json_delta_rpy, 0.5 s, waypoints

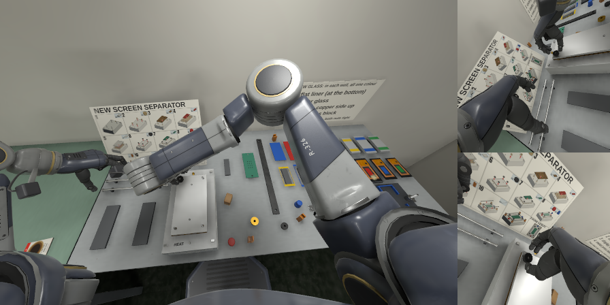R 401 150 133, 0 0 -100, 99 -13 0, 30, tips 15 24 124, 24 69 125, 7 69 125, -10 41 66, -22 40 59. L 393 360 173, 0 0 -100, -65 76 0, 86, tips 15 4 125, 23 -97 126, 7 -97 125, -10 -40 66, -22 -39 60. Base. Head -6 52. Camera 108 -4 622, 62 -6 -78, -10 -99 0

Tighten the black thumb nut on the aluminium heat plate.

{"right": {"position": {"x": 0.3, "y": -1.4, "z": -0.7}, "rotation": {"roll": 0.4, "pitch": -0.1, "yaw": 56.8}, "grip": 0.32, "thumb": {"thumb_x": 0.1, "thumb_y": -0.7, "thumb_z": 0.0}, "index": {"index_x": 0.0, "index_y": 0.3, "index_z": 0.0}, "middle": {"middle_x": 0.0, "middle_y": 0.8, "middle_z": -0.6}, "ring": {"ring_x": 0.0, "ring_y": 0.0, "ring_z": 0.1}, "little": {"little_x": 0.2, "little_y": 0.0, "little_z": 0.0}}, "left": {"position": {"x": 0.9, "y": -0.4, "z": 0.0}, "rotation": {"roll": 0.4, "pitch": 0.2, "yaw": 0.6}, "thumb": {"thumb_x": 0.1, "thumb_y": -0.1, "thumb_z": 0.0}, "index": {"index_x": 0.0, "index_y": -0.1, "index_z": 0.0}, "middle": {"middle_x": 0.1, "middle_y": 0.7, "middle_z": -0.1}, "ring": {"ring_x": 0.0, "ring_y": 0.0, "ring_z": 0.1}, "little": {"little_x": 0.2, "little_y": 0.0, "little_z": 0.1}}, "base": {"forward": 0.8, "left": -0.3, "turn_left": 0.0}}
